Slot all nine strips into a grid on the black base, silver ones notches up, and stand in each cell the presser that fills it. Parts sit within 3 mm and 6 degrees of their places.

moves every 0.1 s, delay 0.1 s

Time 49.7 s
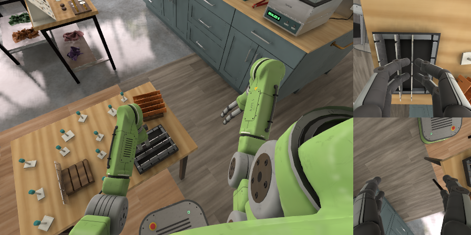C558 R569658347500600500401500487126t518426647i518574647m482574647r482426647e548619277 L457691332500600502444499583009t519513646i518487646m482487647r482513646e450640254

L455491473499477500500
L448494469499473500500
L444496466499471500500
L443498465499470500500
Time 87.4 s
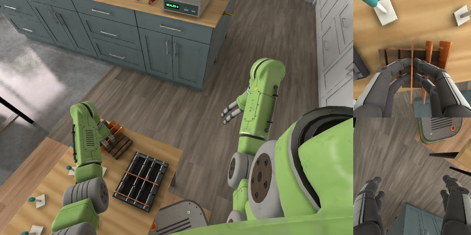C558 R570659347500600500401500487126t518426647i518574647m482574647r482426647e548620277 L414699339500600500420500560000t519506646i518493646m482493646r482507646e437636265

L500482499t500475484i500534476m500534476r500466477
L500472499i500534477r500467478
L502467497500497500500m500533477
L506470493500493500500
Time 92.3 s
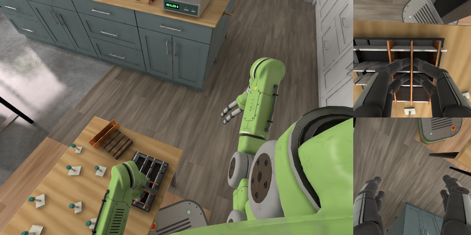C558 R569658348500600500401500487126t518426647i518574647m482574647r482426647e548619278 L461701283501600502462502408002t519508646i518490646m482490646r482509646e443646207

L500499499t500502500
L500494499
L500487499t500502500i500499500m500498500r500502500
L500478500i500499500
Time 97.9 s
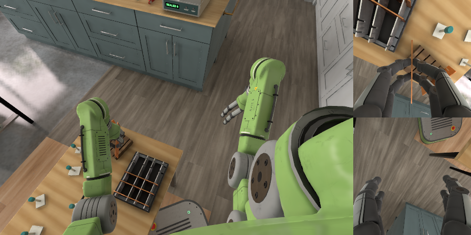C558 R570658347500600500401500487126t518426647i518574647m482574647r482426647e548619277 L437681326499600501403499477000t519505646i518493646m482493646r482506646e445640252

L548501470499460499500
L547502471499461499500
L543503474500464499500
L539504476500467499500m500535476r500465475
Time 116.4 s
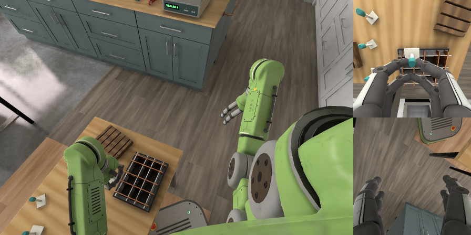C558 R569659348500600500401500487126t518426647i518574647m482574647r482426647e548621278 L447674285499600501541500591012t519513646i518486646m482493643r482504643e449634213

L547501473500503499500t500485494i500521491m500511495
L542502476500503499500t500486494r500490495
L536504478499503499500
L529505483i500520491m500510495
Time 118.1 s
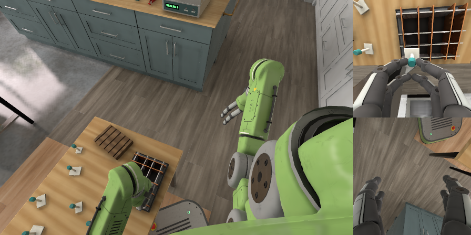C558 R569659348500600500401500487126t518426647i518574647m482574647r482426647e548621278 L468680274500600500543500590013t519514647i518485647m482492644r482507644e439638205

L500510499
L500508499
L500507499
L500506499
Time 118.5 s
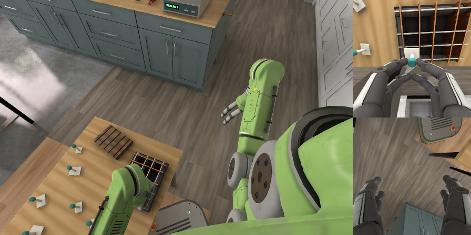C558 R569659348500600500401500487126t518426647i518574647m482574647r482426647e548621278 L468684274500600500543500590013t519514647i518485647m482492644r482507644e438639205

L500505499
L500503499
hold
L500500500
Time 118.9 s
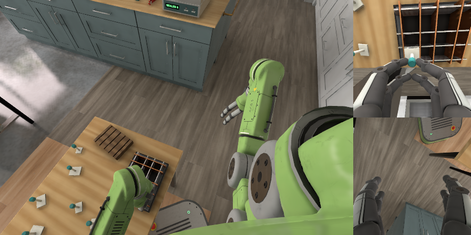C558 R569659348500600500401500487126t518426647i518574647m482574647r482426647e548621278 L468686274500600500543500590013t519514647i518485647m482492644r482507644e438640204

hold
hold
hold
L500506499
L500512499
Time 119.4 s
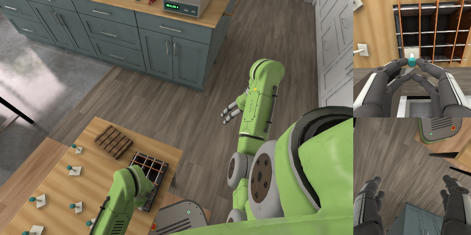C558 R569659348500600500401500487126t518426647i518574647m482574647r482426647e548621278 L468688274500600500543500590013t519514647i518485647m482492644r482507644e438640205

L499517499
L499518499
L500516499
L500512499t500495498i500507498
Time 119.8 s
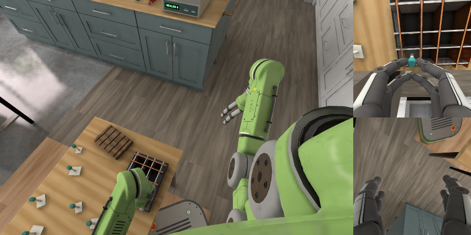C558 R569659348500600500401500487126t518426647i518574647m482574647r482426647e548621278 L468694274500600500543500590013t519514647i518485647m482492644r482507644e438641204

L500507499t500498499i500502499
L499504499t500501500i500499500m500499500r500501500
Lt500502500i500499500m500498500r500502500
L500501499t500502500i500498500m500497500r500503500
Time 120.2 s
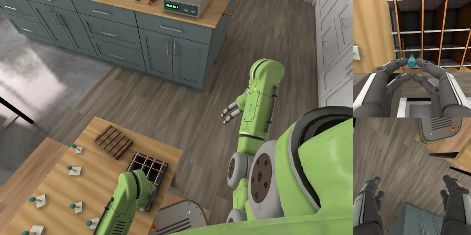C558 R569659348500600500401500487126t518426647i518574647m482574647r482426647e548621278 L468696274500600500543500590016t519515647i518484647m482491644r482507644e438641203

Lt500502500i500497500m500497500r500503500
Lt500504500i500496500m500495501r500506501
Li500498500m500494502r500507502
Lm500494502r500507502
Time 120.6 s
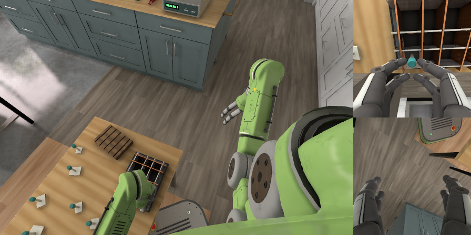C558 R569659348500600500401500487126t518426647i518574647m482574647r482426647e548621278 L468696274500600500543500590024t519520647i518480647m482485645r482514645e438641203

L500496499t500500499
L500490499i500501499r500503501
L495486502t500501500i500499500m500497501r500504501
L485484506t500501500i500499499
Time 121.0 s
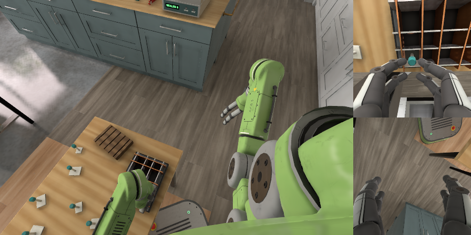C558 R569659348500600500401500487126t518426647i518574647m482574647r482426647e548621278 L467692274500600500543500590024t519520647i518480647m482481647r482519647e438641203

L471487511i500499500
L455490517m500499500r500501500
L444494521
L438495522500499501500
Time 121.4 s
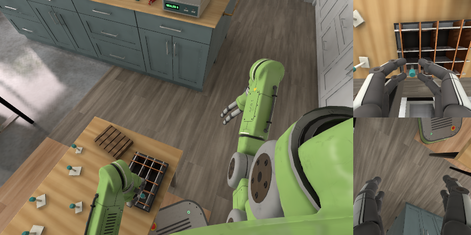C558 R569659348500600500401500487126t518426647i518574647m482574647r482426647e548621278 L451688281501600500543500590025t519520647i518480647m482480647r482520647e447640205

L435496520
L434497517
L432497511
L432498503500499501500
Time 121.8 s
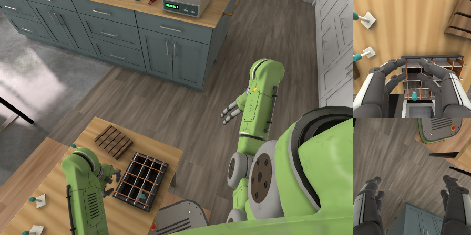C558 R569659348500600500401500487126t518426647i518574647m482574647r482426647e548621278 L425687288501600500542500591025t519520647i518480647m482480647r482520647e452640218

L432499494
L434499485
L437499475500499502500
L441500466
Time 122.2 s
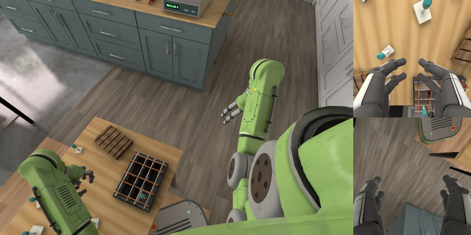C558 R570659348500600500401500487126t518426647i518574647m482574647r482426647e548621278 L398687283502600500541499591025t519520647i518480647m482480647r482520647e448639227

L445501459
L450502453
L455502450
L459502449499499501500
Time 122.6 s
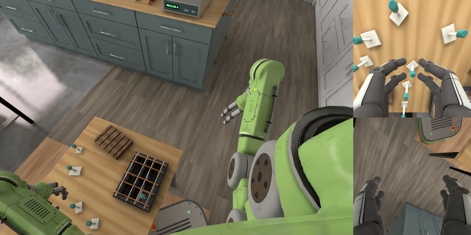C558 R570659348500600500401500487126t518426647i518574647m482574647r482426647e548621278 L378688265501600501540499592025t519520647i518480647m482480647r482520647e444639230

L465503452499499501500
L471504457
L477504464
L481504471
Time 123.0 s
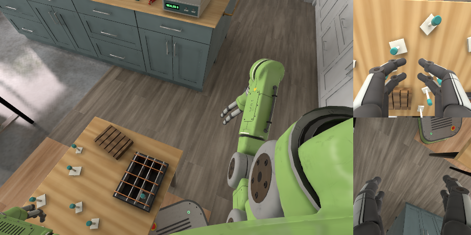C558 R570659348500600500401500487126t518426647i518574647m482574647r482426647e548621278 L364689247501600501539499592025t519520647i518480647m482480647r482520647e438638230

L487505479
L493505487
L496503493500499501500
hold
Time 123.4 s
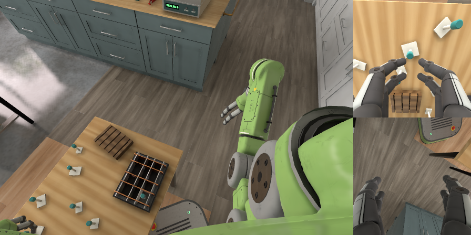C558 R570659348500600500401500487126t518426647i518574647m482574647r482426647e548621278 L361691242500600500539499592025t519520647i518480647m482480647r482520647e436638230

hold
hold
hold
L498504499500499500500
L496508499500498500500
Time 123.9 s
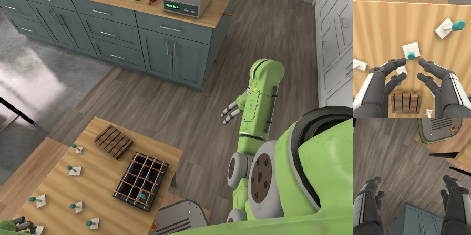C558 R570659348500600500401500487126t518426647i518574647m482574647r482426647e548621278 L360692242500600500538500592025t519520647i518480647m482480647r482520647e436638230

L497511499
L499511500
L500510499
L501508499t500497500i500503500m500503500r500497500
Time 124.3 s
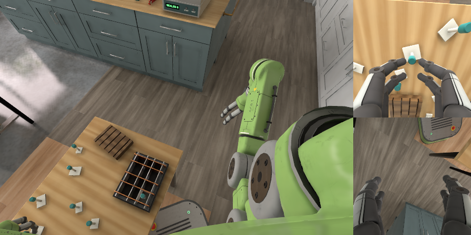C558 R570659348500600500401500487126t518426647i518574647m482574647r482426647e548621278 L360696242500600500537500593025t519520647i518480647m482480647r482520647e435639230

L501505499t500495500i500505500m500505500r500495500
L501503499t500495500i500505500m500505500r500495500
Lt500495500i500505500m500505500r500495500
L500500499t500499499i500502499m500502499r500498499
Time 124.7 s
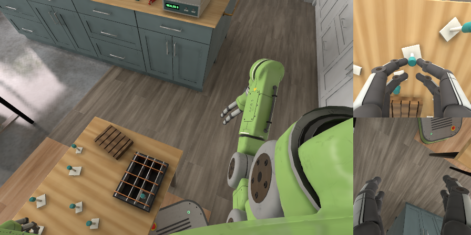C558 R570659348500600500401500487126t518426647i518574647m482574647r482426647e548621278 L360698242500600500537500593015t519515647i518484647m482485647r482515647e435640230

Lt500490496i500516494m500515494r500485494
Lt500481490i500528485m500527486r500473486
L500498499t500475486i500536478m500532480r500468480
L500493499t500476487i500534480m500525484r500475484
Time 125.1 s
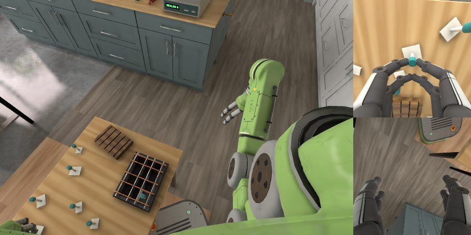C558 R570659348500600500401500487126t518426647i518574647m482574647r482426647e548621278 L360698242500600500537500593011t519513645i518486646m482495642r482505642e435640230

L501486499t500476488m500524485r500476485
L501474500
L501465501
L503463506
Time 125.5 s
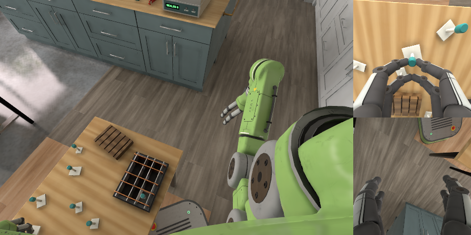C558 R570659348500600500401500487126t518426647i518574647m482574647r482426647e548621278 L360689242500600500537500593011t519513645i518486646m482495642r482505642e435637230

L509469514
L518476529500502500500
L526483543500503499500t500477488i500533481m500523486r500477486
L532488552500504499500
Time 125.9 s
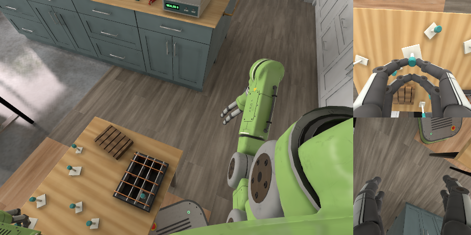C558 R570659348500600500401500487126t518426647i518574647m482574647r482426647e548621278 L366678253499600500539500592011t519513645i518486646m482495642r482505642e438634231

L535491554500504499500
L538493553500504500500
L540494551501503500500
L545495548501504499500t500478489i500532482m500523487r500477487
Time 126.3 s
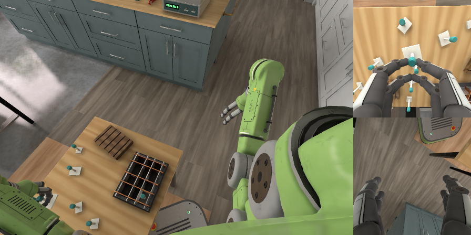C558 R570659348500600500401500487126t518426647i518574647m482574647r482426647e548621278 L381675275499600499544501590011t519513645i518486646m482495642r482505642e442634232

L548496544501504499500
L552497540501504499500
L556498535501504499500m500522486
L559498529501504499500
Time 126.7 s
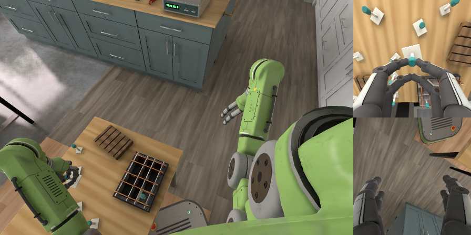C558 R570659348500600500401500487126t518426647i518574647m482574647r482426647e548621278 L405674293499600499550501587011t519513645i518486646m482495643r482505643e445634232

L561498524501504499500t500479490i500531483m500521487r500478487
L563500518501504499500
L564501514501504499500
L563502510500504498500i500530484m500521488r500479488
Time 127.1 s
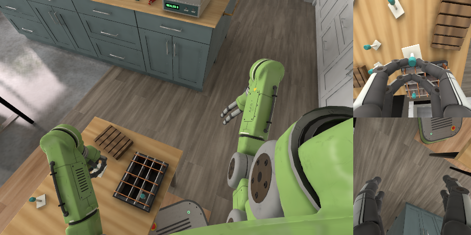C558 R569659348500600500401500487126t518426647i518574647m482574647r482426647e548621278 L427674299498600500554501584011t519513646i518486646m482495643r482505643e448636229

L559502507500503498500
L552503504500503499500
L545503503t499480490m500520488r500480488
L536504502501502499500i500529485r500480489
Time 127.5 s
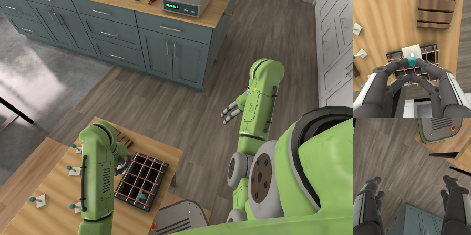C558 R569659348500600500401500487126t518426647i518574647m482574647r482426647e548621278 L449675302499600499557501582011t519513646i518486646m482495643r482505643e448637229

L527505501m500519489
L516506500500501498500
L506506499
L501504499
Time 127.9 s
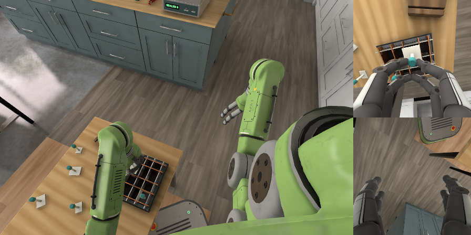C558 R569659348500600500401500487126t518426647i518574647m482574647r482426647e548621278 L456677302500600500558500581011t518513646i518486646m482495643r482505643e448639230

hold
hold
hold
L499502499
L499505500501499500500
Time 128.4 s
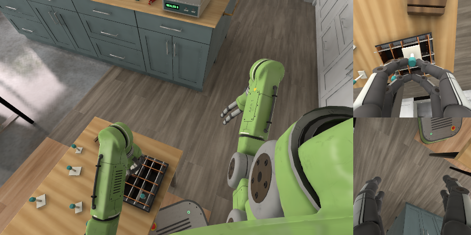C558 R569659348500600500401500487126t518426647i518574647m482574647r482426647e548621278 L456678302500600500558500581011t518513646i518486646m482495643r482505643e448639230

L499508500
L500510499e500501497
L500510499
L500510499
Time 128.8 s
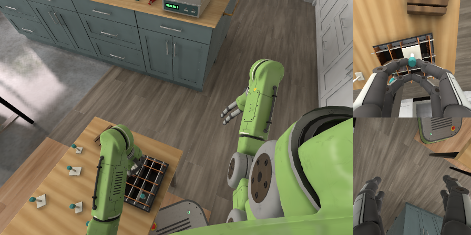C558 R569660348500600500401500487126t518426647i518574647m482574647r482426647e548621278 L456683302500600500558500582011t518513646i518486646m482495643r482505643e448641228

L499509499
L499507499
L500505499
L500504499
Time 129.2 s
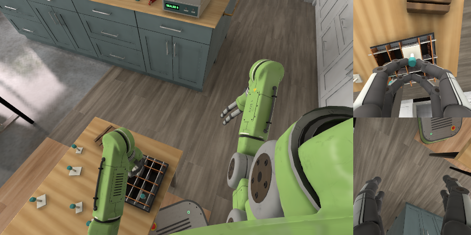C558 R569660348500600500401500487126t518426647i518574647m482574647r482426647e548621278 L456686302500600500558500582011t518513646i518486646m482495643r482505643e448642228

L500502499
hold
hold
L499506499e500507501
L499512499
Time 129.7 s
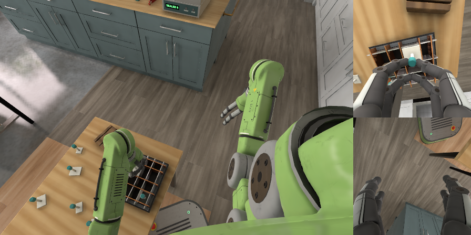C558 R569659348500600500401500487126t518426647i518574647m482574647r482426647e548621278 L456687303500600501558499582011t518513646i518486646m482495643r482505643e448642228

L500517498
L500517499
L500517499500500501500
L500513499t501485493i499523489m500515492r500485492
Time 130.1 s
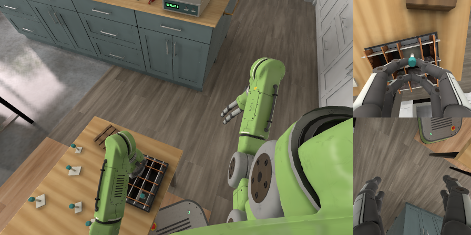C558 R569658348500600500401500487126t518426647i518574647m482574647r482426647e548620278 L456692302500600500558500582011t518513646i518486646m482495643r482505643e448644227

L500507499500500500500t500495498i500508497m500505498r500495498
L499503499t500501500i500499500m500499500r500501500
Li500499500m500499500r500501500
Lt500502500i500499500m500499500r500501500
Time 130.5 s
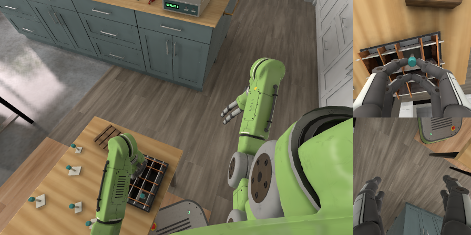C558 R569658348500600500401500487126t518426647i518574647m482574647r482426647e548620278 L456695303500600500558500582015t518515646i518484646m482493644r482507644e448644227

Lt500502500i500498500m500498500r500502500
Lt500502500i500498500
L500499499t500502500
L500494499t500501500m500494501r500506501
L499488498t500502500i500498500m500491502r500509502
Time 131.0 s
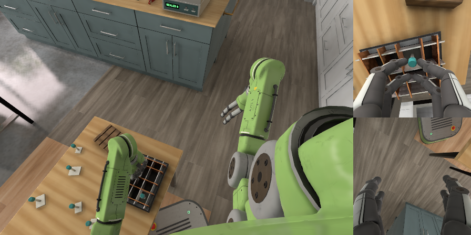C558 R569658348500600500401500487126t518426647i518574647m482574647r482426647e548620278 L456695302500600500558500582020t518518646i518482646m482491644r482509644e448644227

L491483496i500498500m500491502r500509502
L480482493m500493502r500507502
L464487488500501500500i500498500
L451491484t500501501
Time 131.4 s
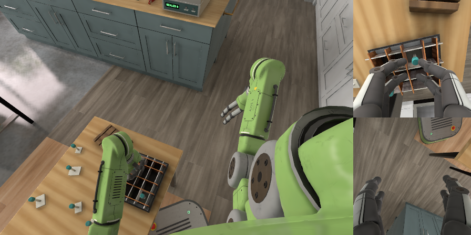C558 R569658347500600500401500487126t518426647i518574647m482574647r482426647e548620278 L451688301500600500558500582023t518520646i518481646m482482646r482519646e448643225

L442494482500502500500i500499500
L439496480m500499500
L438498480499502501500
L438498480
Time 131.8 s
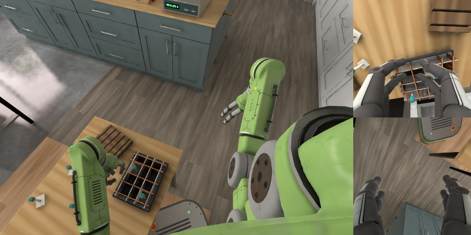C558 R569658348500600500401500487126t518426647i518574647m482574647r482426647e548620278 L425686293501600500560499580025t518521647i518479646m482480646r482520647e450641222

L438498480500502502500
L438499480
L437500480500502501500
L437500480
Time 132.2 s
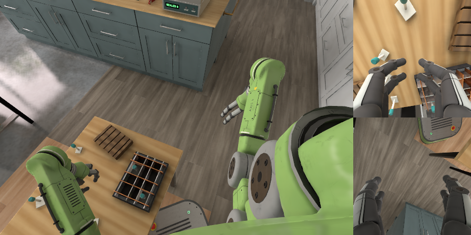C558 R569658348500600500401500487126t518426647i518574647m482574647r482426647e548620278 L402686286501600501561499579025t518521647i518479646m482480646r482520647e448639228

L437501480499501501500
L438501480499502502500
L441502481
L445502482
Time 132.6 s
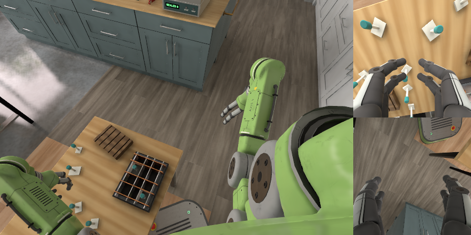C558 R570658348500600500401500487126t518426647i518574647m482574647r482426647e548620278 L375687278501600500563499577025t518521647i518479646m482480646r482520647e437638235

L452503484500501501500
L459503487
L467504490500501501500
L475504492
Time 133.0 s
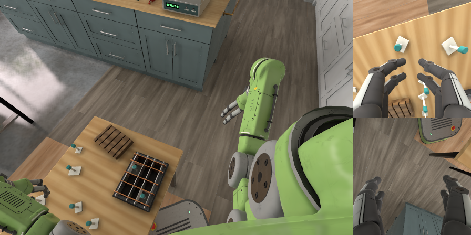C558 R570658348500600500401500487126t518426647i518574647m482574647r482426647e548620278 L359688273501600500564499577025t518521647i518479646m482480646r482520647e425636239

L485504495500501501500
L492504497
L497502498
hold
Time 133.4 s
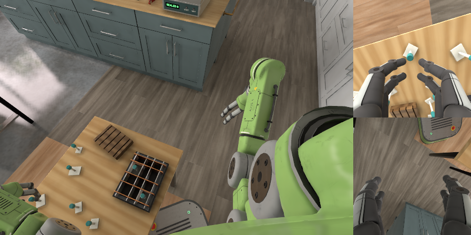C558 R570658347500600500401500487126t518426647i518574647m482574647r482426647e548620278 L353690271501600500565499576025t518521647i518479646m482480646r482520647e422635239

hold
L500499500
L500500500
L499503499500499500500
